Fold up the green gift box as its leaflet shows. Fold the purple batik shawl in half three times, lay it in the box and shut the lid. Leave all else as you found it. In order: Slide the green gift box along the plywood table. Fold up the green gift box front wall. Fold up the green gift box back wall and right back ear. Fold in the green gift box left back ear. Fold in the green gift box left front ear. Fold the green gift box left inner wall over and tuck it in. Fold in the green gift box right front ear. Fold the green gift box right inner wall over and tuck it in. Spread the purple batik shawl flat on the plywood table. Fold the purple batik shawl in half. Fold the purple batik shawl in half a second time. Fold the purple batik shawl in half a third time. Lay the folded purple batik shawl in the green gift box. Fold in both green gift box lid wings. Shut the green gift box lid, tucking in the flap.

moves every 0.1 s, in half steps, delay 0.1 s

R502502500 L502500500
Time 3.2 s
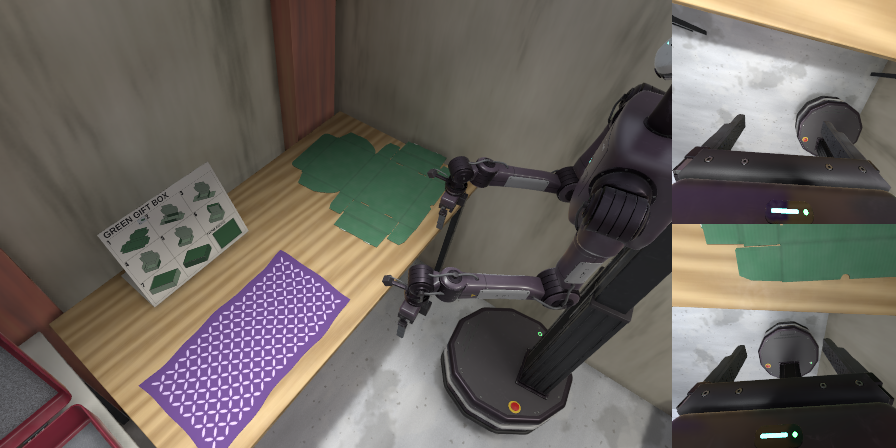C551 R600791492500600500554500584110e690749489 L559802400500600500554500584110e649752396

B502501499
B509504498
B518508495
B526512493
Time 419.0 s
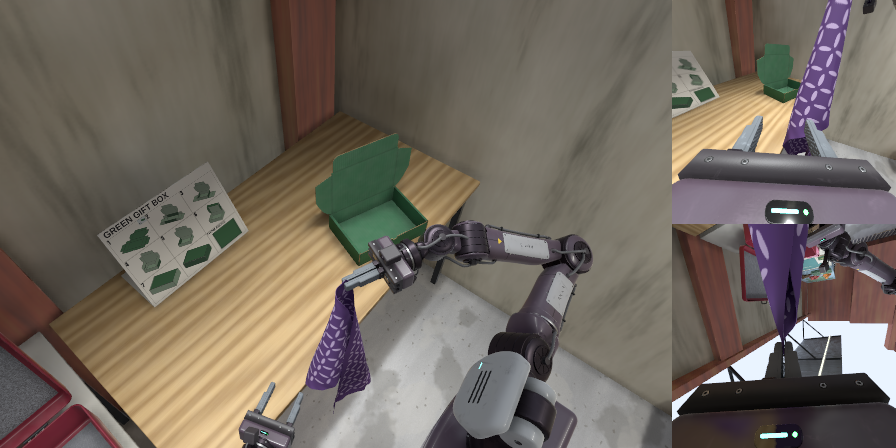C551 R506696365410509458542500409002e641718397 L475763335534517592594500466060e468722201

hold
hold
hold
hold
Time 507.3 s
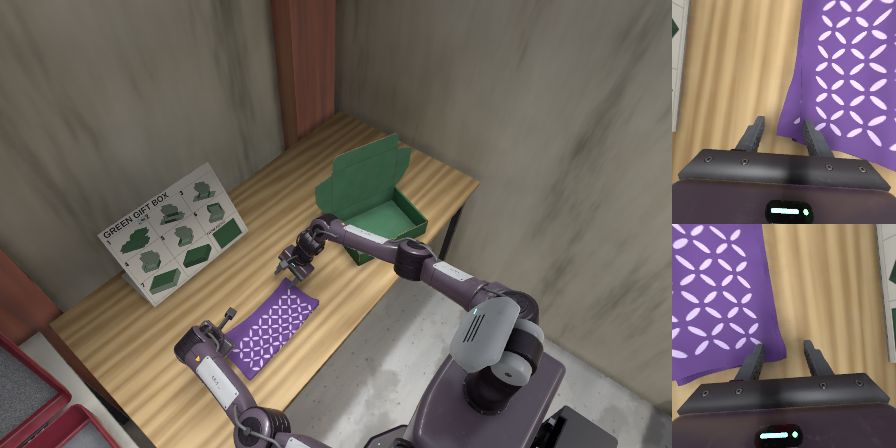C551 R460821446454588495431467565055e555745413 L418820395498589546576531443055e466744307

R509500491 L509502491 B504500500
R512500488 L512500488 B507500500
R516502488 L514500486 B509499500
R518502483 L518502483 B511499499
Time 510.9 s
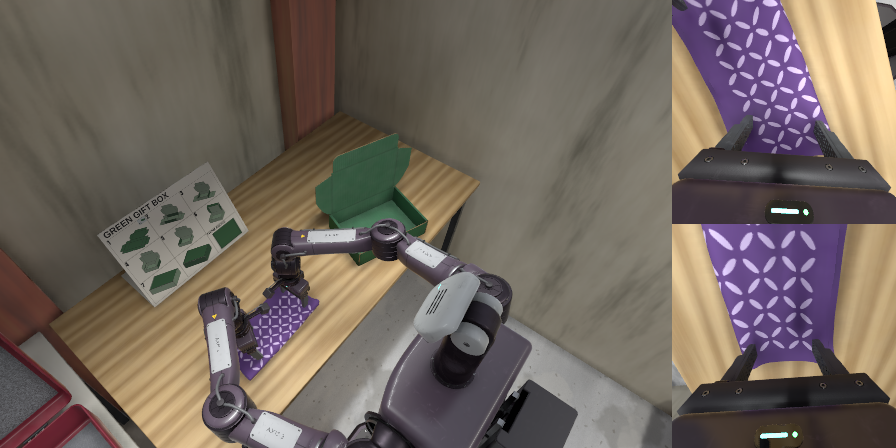C551 R471822430504600506421500561079e538735423 L443822390519598509538501408088e450738316

R502522498e493502493 L502522498e504502512
R502516498e495502495 L502516498e503500506
R502510498e495500497 L502512498e503496506
R502508500e495500497 L502506500e501494508
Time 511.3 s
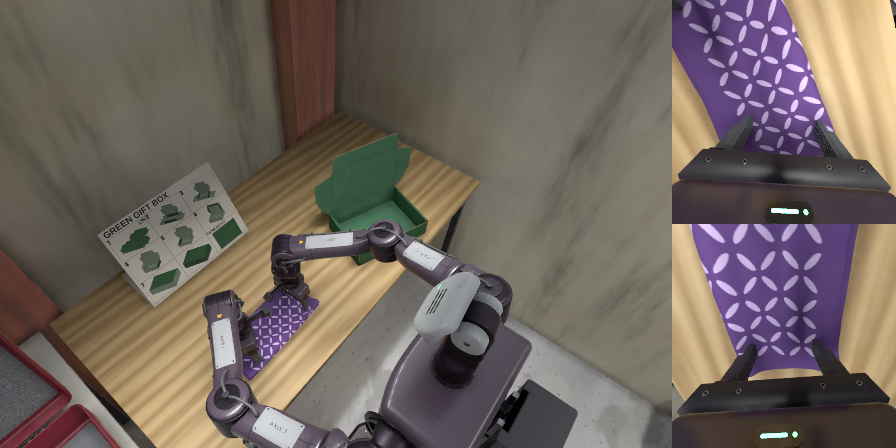C551 R471826430504600506421500561079e537735422 L443826390519598508538500408088e451738317

R502506500 L502506498500500500500e501496504
hold
hold
hold
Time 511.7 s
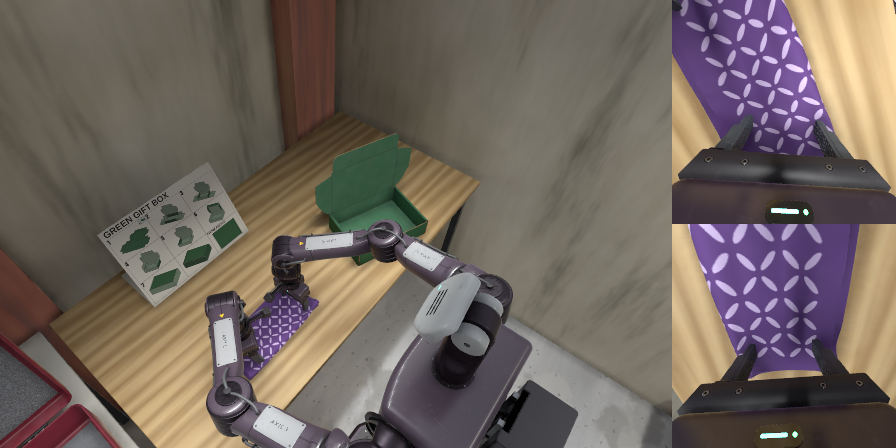C551 R471827430504600506421500561079e537735422 L443826390519598508538500408088e451736318

hold
R498504502502494498500 L507504495500494500500
R495504505505488495500 L513506492500486500500e492500483
R493504505505484495500 L515504492502482500500e487496480
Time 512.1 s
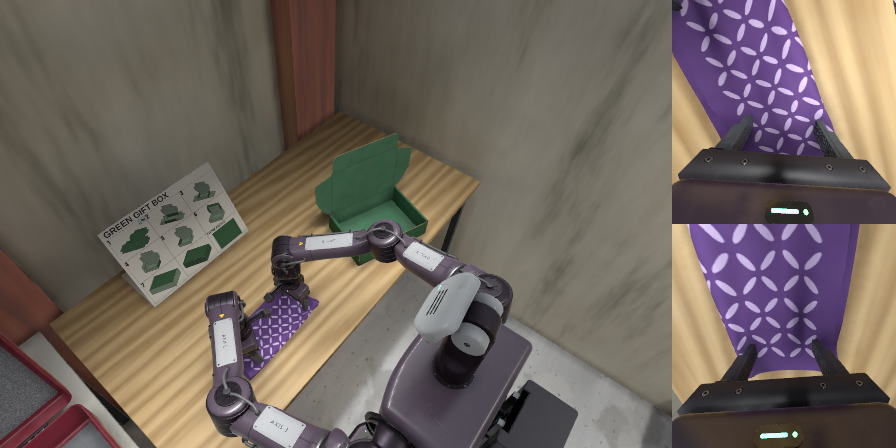C551 R470827430505600507419500558079e535735421 L444827390519598508541500409088e450736316

R491502507505482495500 L517504490502482498500
R491502507507480495500 L519504489500482498500
R489502506508478497500 L521504489500480498500
R487502506508476497500 L523504491502478498500
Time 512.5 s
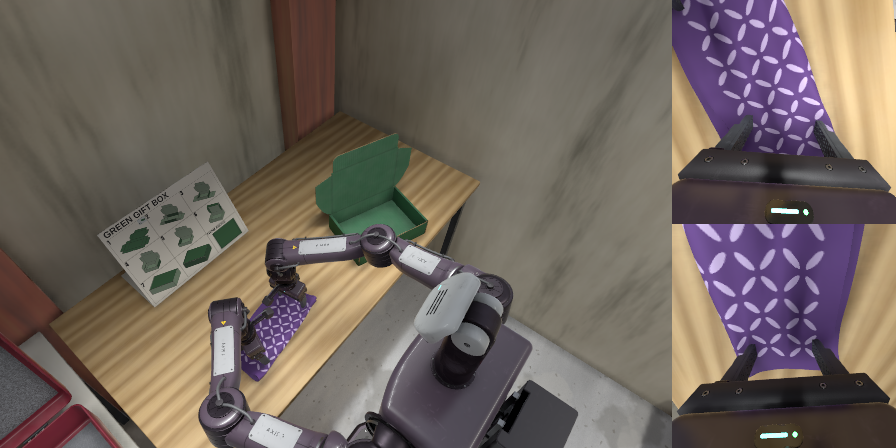C551 R468827431507599512413500548079e532734417 L447827388519598511552500414088e448737311

R487502506510476497500 L525504490502476498500
R486502504510476497500 L525504490502476498500
R486502502510476497500 L525504490502476498500
R484504502510474497500 L527504490502474498500
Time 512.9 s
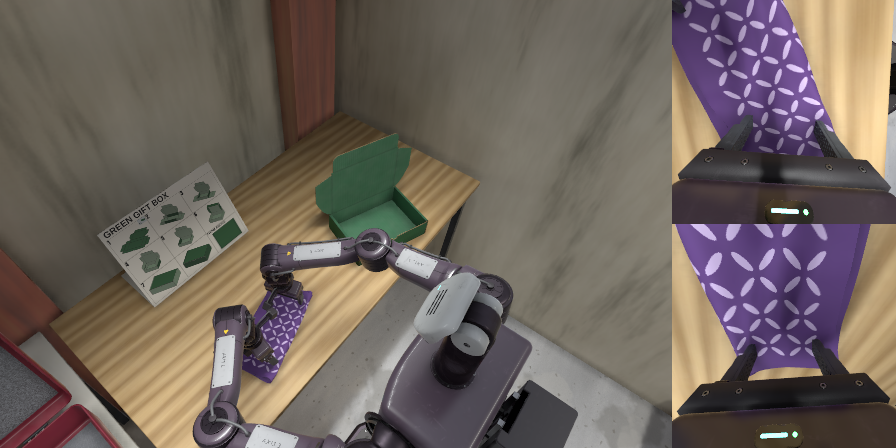C551 R465827433506598519405500532079e529734413 L451827386518597516566500425088e446739305

R482502500508472499500 L527504492502474498500
R482502499508472499500 L529504494502472498500
R482504499508472499500 L529504494502472498500
R481502497508472501500 L529504494502472498500
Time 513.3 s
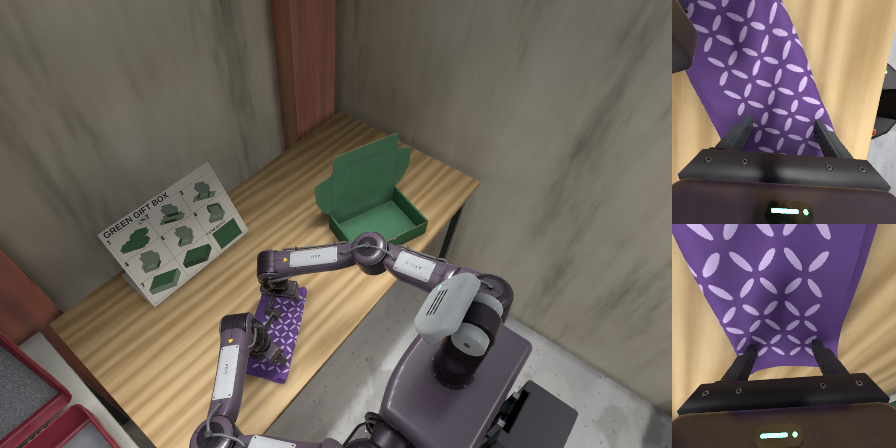C551 R461826433503596526401500513079e526733410 L457826385515597520580500440088e445742299

R481502493508472501500 L529504494502470498500
R481504493508470501500 L532504498504470497500
R483502492508472501500 L528504498504474499500
R491502493504484501500 L518504498502484500500
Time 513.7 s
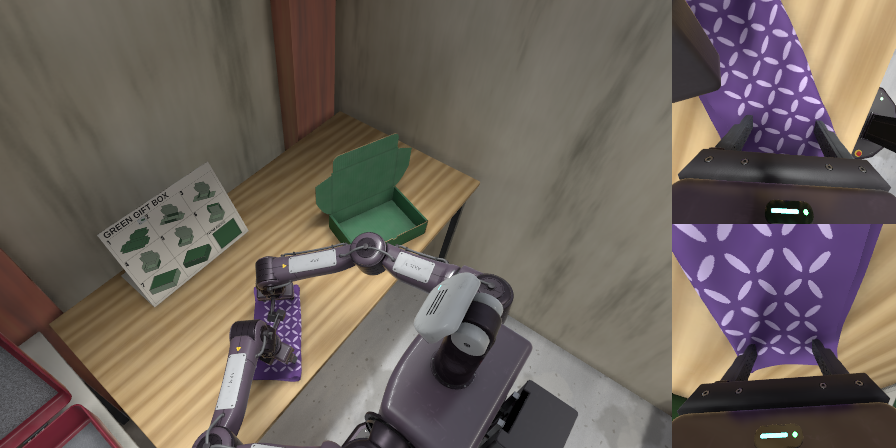C551 R456826432496594533401500488079e526732410 L464826384511596526592500461088e445746294

R497504496502494500500
hold
hold
R493504495502488502500 L514504500502486500500
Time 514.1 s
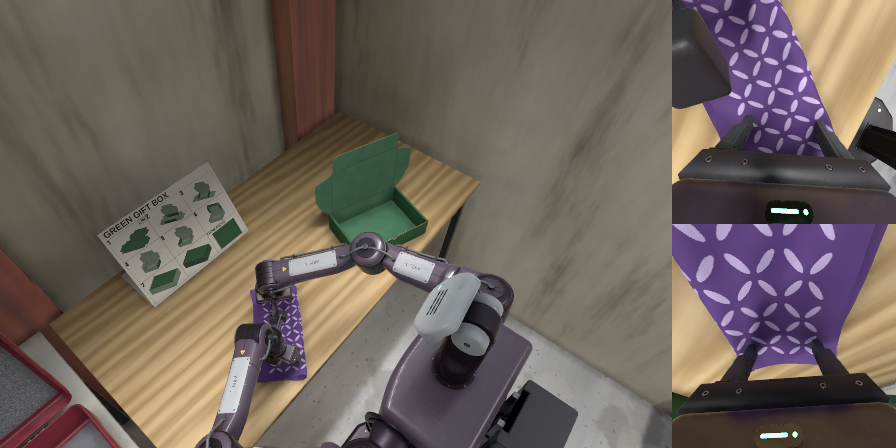C551 R455826431494594535401500483079e526732410 L465826384510596527594500465088e446746294

R484504488506474501500 L526504500504474497500e501506494
R484502484506470501500 L532504500504472497500e503510494
R483502482506470503500 L528504500504470499500e505516495
R484504484505472503500 L529504502506470499500e506516497
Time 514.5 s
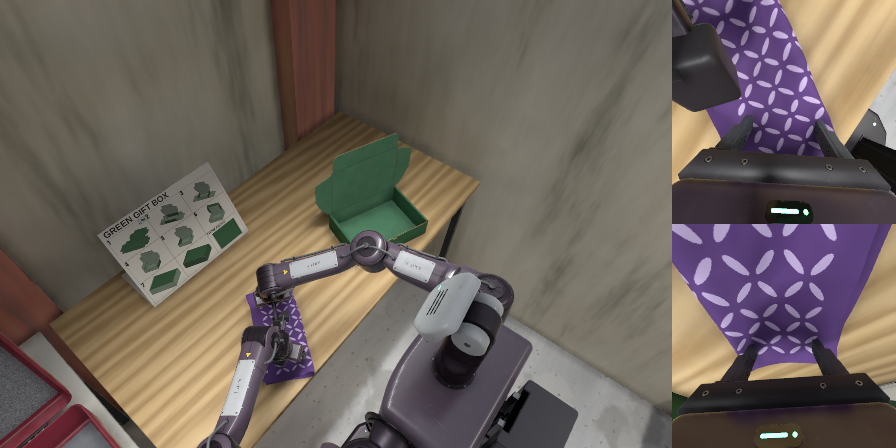C551 R452826429488592536405500469079e526731411 L469826384507595530598500479088e446748293

R485504482504472501500 L529504502506472499500
R487504480504472501500 L527504502504474499500
R487504478502474502500 L525504503504474499500
R489504479500474500500 L525504505504476499500
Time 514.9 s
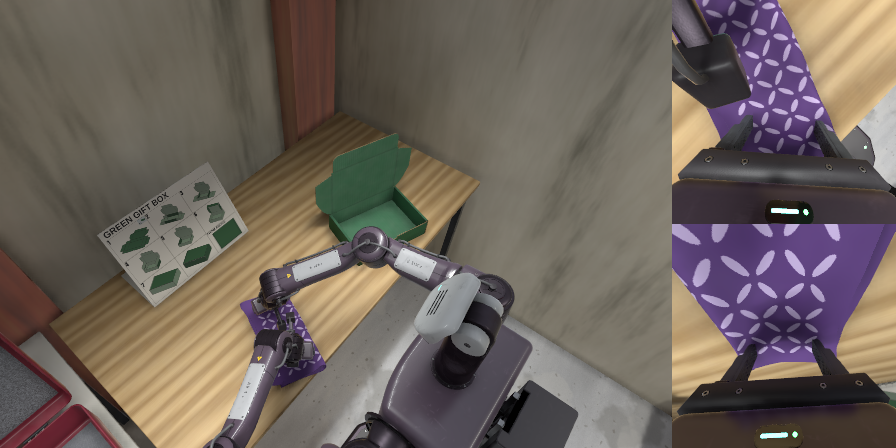C551 R448826426479591537414500449079e527729413 L474826385500594535600500501088e447751293

R491504477498474500500 L525504505504476499500
R493504477498476500500 L523504503504476501500
R495504477500478500500e498492500 L521504503504478501500
R497504478500482500500e498488498 L520504501502482500500
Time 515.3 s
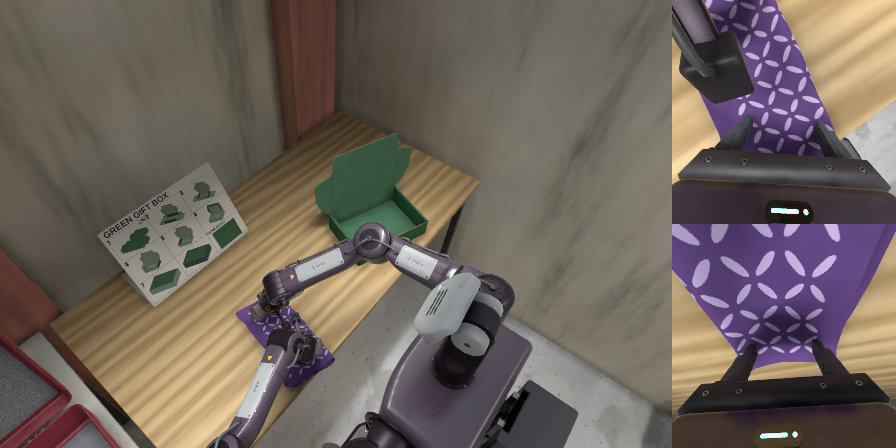C551 R446826421471590532426500433079e528726414 L479826386492592537598500521088e449755295

R499504478500484500500e500492500 L518504500502484500500
R503504481498488498500e503500504 L518504498502488500500
R508504483498492498500e503500504 L517504494500492500500
R510504484498494498500 L515504492498494500500
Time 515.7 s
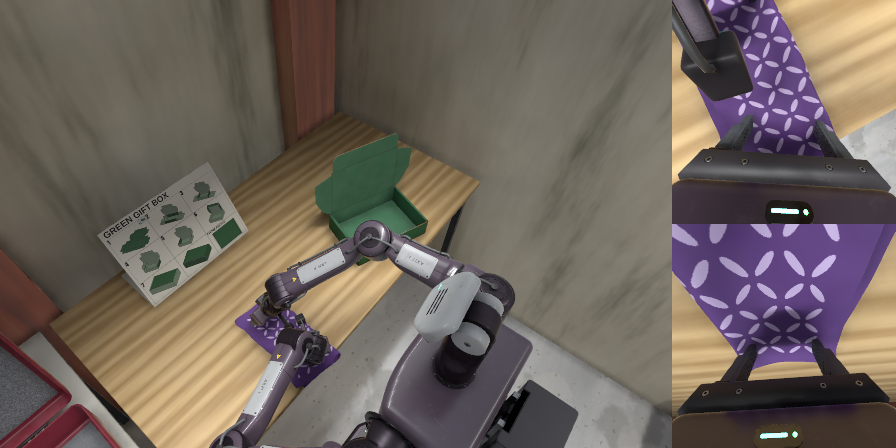C551 R445826417469591528433500426079e529725415 L483826386488592538595500531088e450756297

R510504486498496498500 L515504492500496500500
R509504491 L511504494500498500500
R505504495500498498500
hold
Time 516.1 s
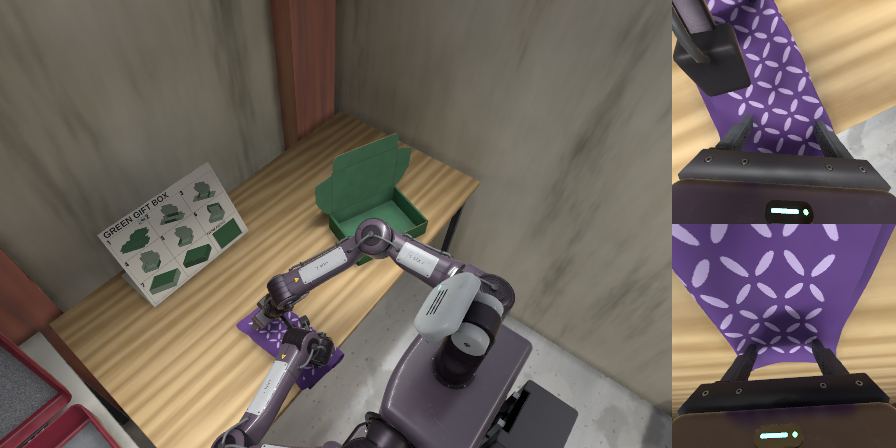C551 R447826415468591527435500424079e529724416 L485826385486592537594500534088e451757298

hold
R505504495 L505504495
R507504493 L507504493
R507504495
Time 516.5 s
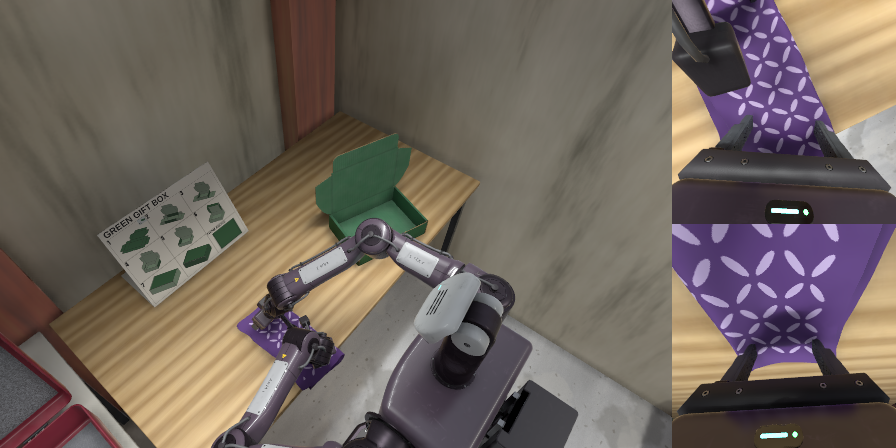C551 R447826414468591526436500423079e529724416 L485826385486592537594500534088e451757298

R506502497
R504496499 L502496498
R502486500 L502486498
R504472499500498502500 L501474496504504501500
